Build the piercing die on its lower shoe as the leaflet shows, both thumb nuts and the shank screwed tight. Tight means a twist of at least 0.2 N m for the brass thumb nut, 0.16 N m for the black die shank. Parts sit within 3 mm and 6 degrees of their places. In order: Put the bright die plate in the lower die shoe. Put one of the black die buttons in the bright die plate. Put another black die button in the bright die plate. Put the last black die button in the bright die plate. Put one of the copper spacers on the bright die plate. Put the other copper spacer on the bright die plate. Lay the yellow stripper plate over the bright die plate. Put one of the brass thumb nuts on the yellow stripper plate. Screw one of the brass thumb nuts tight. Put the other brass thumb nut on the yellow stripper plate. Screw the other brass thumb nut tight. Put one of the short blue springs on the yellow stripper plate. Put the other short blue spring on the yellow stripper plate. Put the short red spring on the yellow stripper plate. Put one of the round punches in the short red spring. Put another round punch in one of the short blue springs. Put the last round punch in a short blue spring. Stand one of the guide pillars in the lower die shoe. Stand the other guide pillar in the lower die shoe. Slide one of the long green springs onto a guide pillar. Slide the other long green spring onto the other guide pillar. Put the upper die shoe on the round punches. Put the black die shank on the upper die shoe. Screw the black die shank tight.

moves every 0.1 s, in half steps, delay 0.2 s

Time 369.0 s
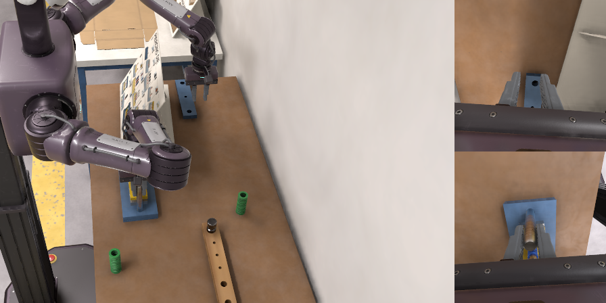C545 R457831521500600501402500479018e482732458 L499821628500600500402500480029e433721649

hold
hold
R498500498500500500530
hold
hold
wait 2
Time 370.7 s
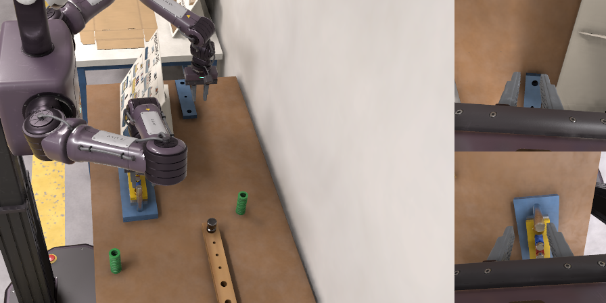C545 R463820522500600501402500479048e480725456 L498821628500600500402500480029e433721649

R616512510e506500513
R612516510e510508524
R612516510e513506539
R612518510
R614518510500498498500
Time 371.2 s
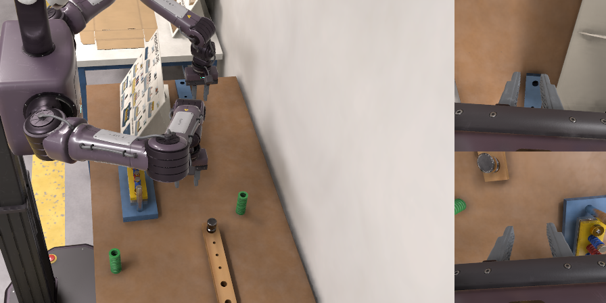C545 R499823526499600500402499479048e482724460 L499821628500600500402500480029e433721649

R612520510
R608520509
R602520510
R580516507
R554510504
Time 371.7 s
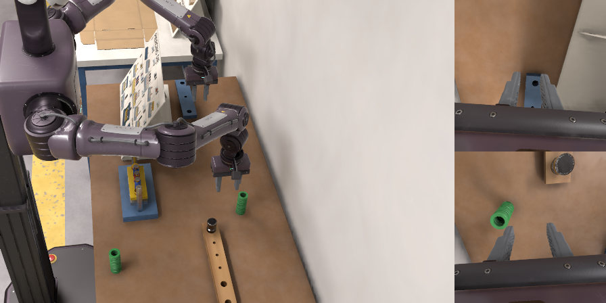C545 R527828529499600500402499478048e484728472 L499821628500600500402500480029e433721649

R526504501
hold
R496500497
hold
hold
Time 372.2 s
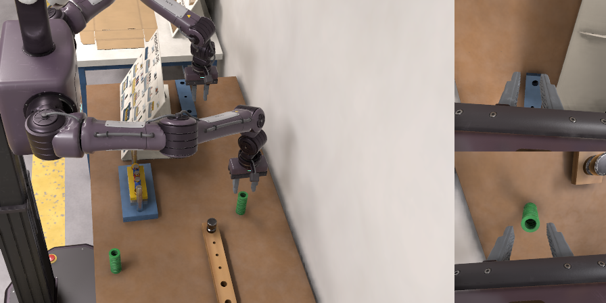C545 R538830530500600500402500478048e485732484 L499821629500600500402500480029e433721649

R498508498
R496518497
R496530497
R496538497
R496542497
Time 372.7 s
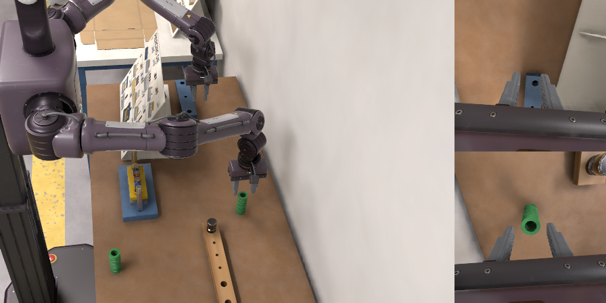C545 R538834530500600500402500478048e485735485 L499821628500600500402500480029e433721649

R496540499e497526526
R496530499
R496518497
R497508495
hold
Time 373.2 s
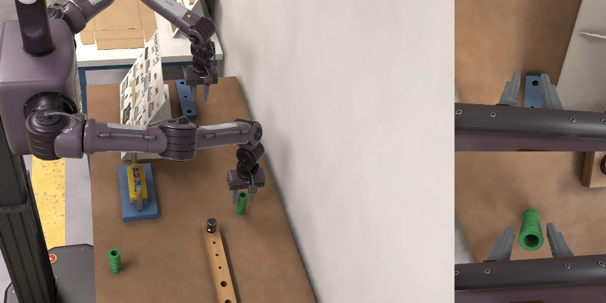C545 R538843530500600500402500478048e484739488 L499821629500600500402500480029e433721649

R496498497
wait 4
R494498497
hold
hold
hold
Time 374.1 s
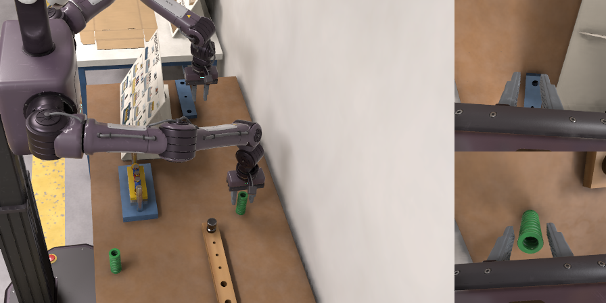C545 R538844530500600500402500478048e484740488 L499821628500600500402500480029e433721649

R497498495500500500460
R496498497500500500460
R496498497500500500460
hold
R496498497500500500460
R496498497500500500470
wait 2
R496492497
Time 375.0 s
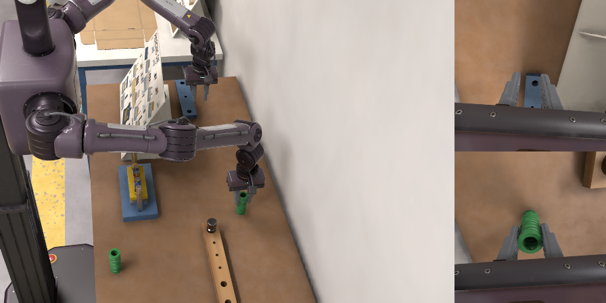C545 R538844530500600500402500478030e484740488 L499821628500600500402500480029e433721649

R496482497
R484466501
R459452510
R433444521
R413442530
R402446534e498466479
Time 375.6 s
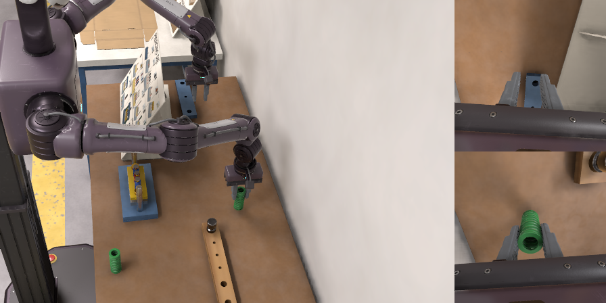C545 R532836532500600500402500478030e485733481 L499822628500600500402500480029e433721649

R399450537e498468491
R399454537
R399456539e497472514
R397458539e496464522
R395458539500502500500e495462527
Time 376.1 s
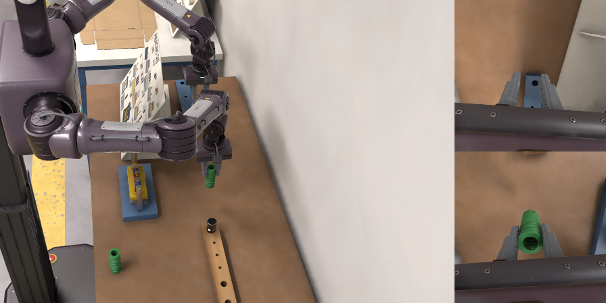C545 R508823541500600500402500478030e485726476 L498821628500600500402500480029e433721649

R395460539e493462535
R395462539e492466541
R395464539e488462549
R395466539e485466554
R395470537e487482557
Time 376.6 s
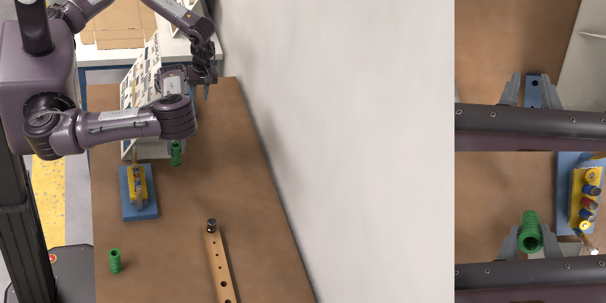C545 R479812552501600500402501479030e483715484 L498821629500600500402500480029e433721649

R399476535e487490559
R412484532e481480557
R435498522e481482547
R461506513e488494530
hold
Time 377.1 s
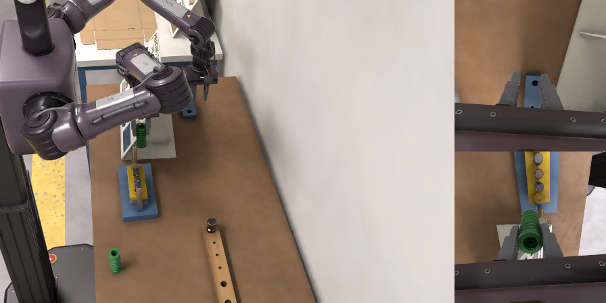C545 R452806563501600500402501479030e478708500 L498821629500600500402500480029e433721649

hold
R499498496
hold
hold
hold
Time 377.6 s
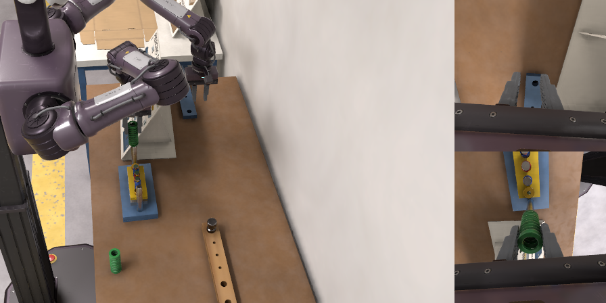C545 R447807564500600500402500479030e476707503 L499821628500600500402500480029e434721648

R498500498
R498504498
R498508498
R499510496
R499508496
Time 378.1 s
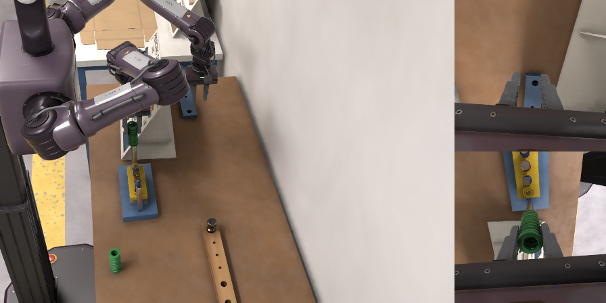C545 R447807565500600500402500479030e476708504 L498821629500600500402500480029e433721649

R498508498
R498510498
R498508498
hold
hold
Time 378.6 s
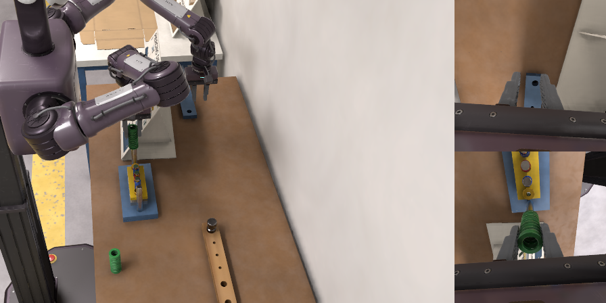C545 R447811564500600500402500479030e477710505 L499821629500600500402500480029e433721649

hold
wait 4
R498510498
R498524498
R498542498
R498556498
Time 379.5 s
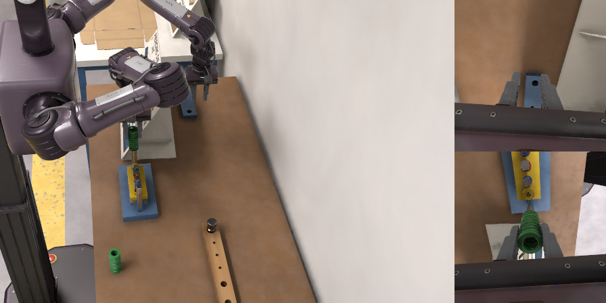C545 R447813565500600500402500479030e477711505 L498821628500600500402500480029e433721649

R498564498
R499564496e503536515
R499560496e501534515
R496554497e502532511
R498538498e500524508
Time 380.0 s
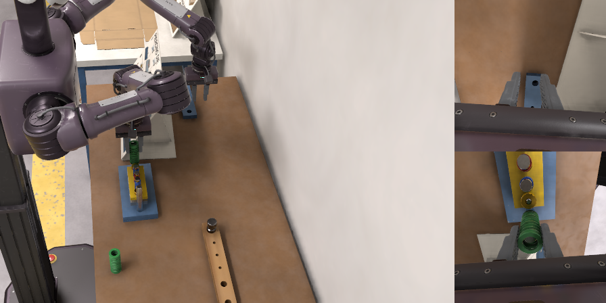C545 R448830564500600500402500479030e478720509 L499821629500600500402500480029e433721649

R498522498e502514502
R498508498e500506502
hold
R498498498
hold
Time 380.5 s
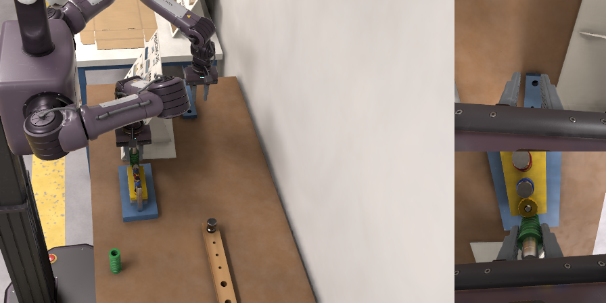C545 R448838565500600500402500479030e478726512 L499822628500600500402500480029e433721649

R498500498500500500520
hold
hold
hold
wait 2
R497496495
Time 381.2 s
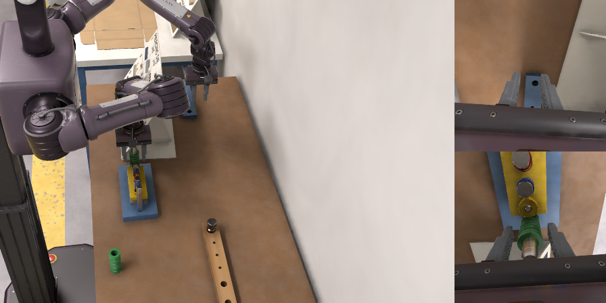C545 R448838565500600500402500479050e478726512 L499821629500600500402500480029e433721649

R496486497
R498474498
R498454498
R499434494
R507434475e505454464
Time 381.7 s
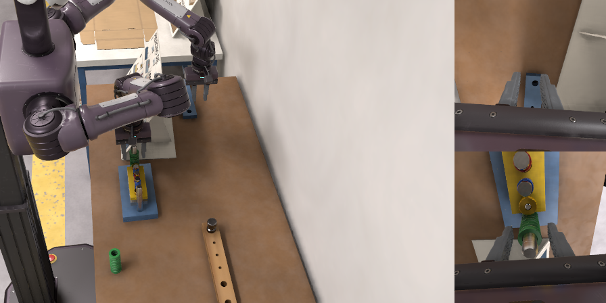C545 R447834564500600500402500479050e478724511 L499821629500600500402500480029e433721649

R513446456e508458451
R514472452e510474451
R512494460e510494461
R507502477e506502481
hold
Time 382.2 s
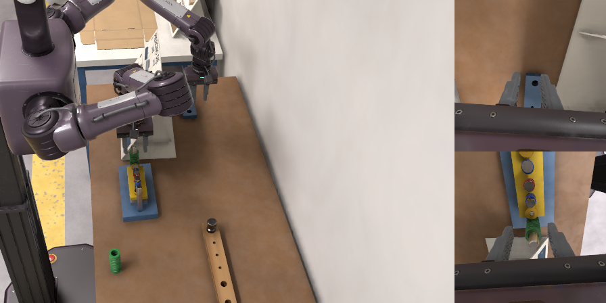C545 R451821555500600500402500479050e480714499 L499821628500600500402500480029e434721648

hold
hold
B499500499
B495502490
B487506473
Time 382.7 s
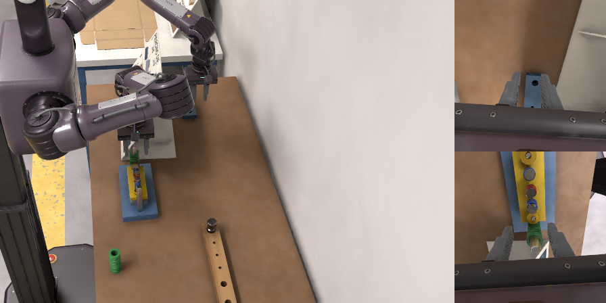C545 R451821555500600500402500479050e480714498 L498822629500600500402500480029e433721649

B479511456
B473514445
B471515440
B472515442
B476513450
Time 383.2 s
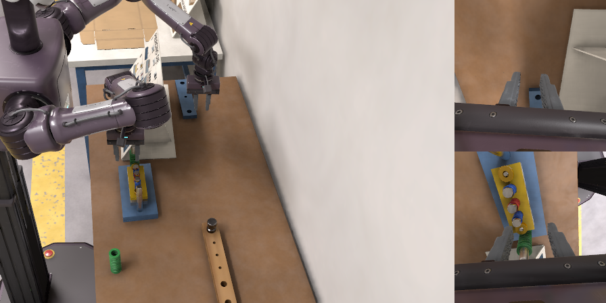C545 R443821547500600500400500494050e466714489 L500821614500600500400500494029e438721644

R506502498 B483509464
B492504482
hold
hold
hold
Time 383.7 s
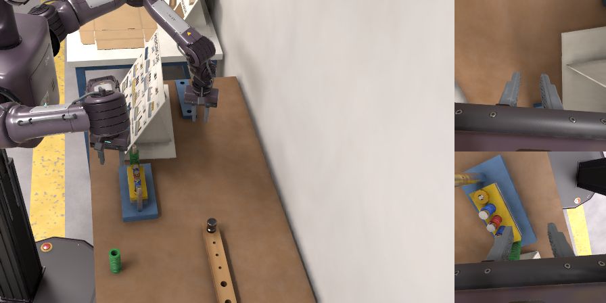C545 R434821542500600500400500508050e446714480 L500821600500600500400500508029e444721637

hold
hold
hold
hold
hold
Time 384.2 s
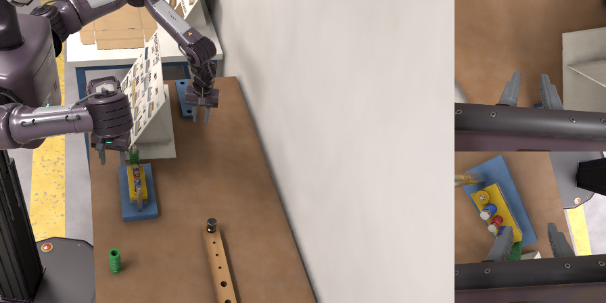C545 R434821542500600500400500507050e447714480 L500821600500600500400500508029e444721637

R502502476500498500497
R503504449500494500500
R507508421500490500500
R511510401500490500500e480490411
R514512388500488500500e471490400
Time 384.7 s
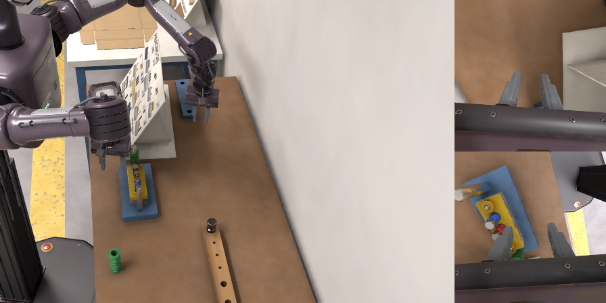C545 R435822535500600500400500504050e446714475 L501822600500600500400500508029e444721637

R514512386500486500500e461492397
R514512386500488500500e450514386
R514512388500488500500e436548371
R514514384500488500500e423560378
R513514382500488500500e410554392
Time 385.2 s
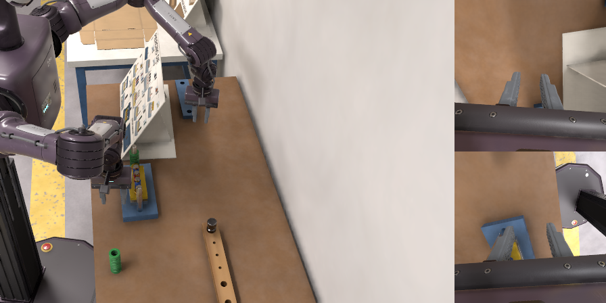C545 R441826501500600500400500491047e433717439 L500822600500600500400500508029e444721637

R514512386498486500500e410542414
R513512396498488498500e416534435
R509508421498492500500e440522461
R507504447498494500500e464510479
R506502473e483502489
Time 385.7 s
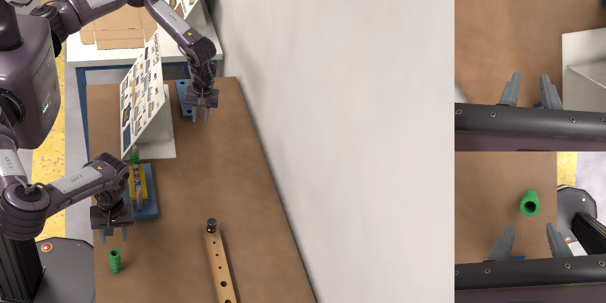C545 R444829474500600500402500481047e412727418 L500821599500600500400500508029e444721637

hold
hold
R498498502500500500500
hold
R498500500
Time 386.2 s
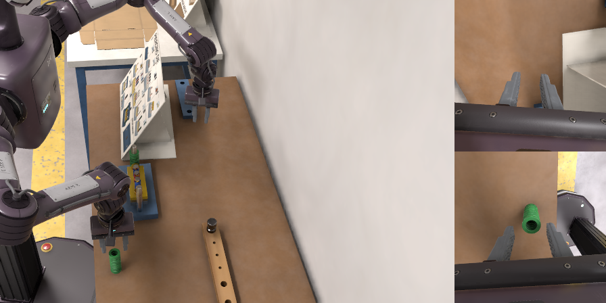C545 R446830469500600500402500479047e407728415 L500821600500600500400500508029e444721637

R496508500
R494518501
R496530502
R496540502e510530503
R496544500e512530503
R498540500
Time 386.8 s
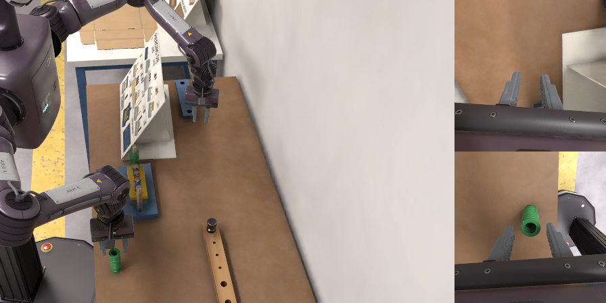C545 R445835469499600500402499479047e408732416 L500821600500600500400500508029e444721637

R498528500
R498516500
R498506500
hold
hold
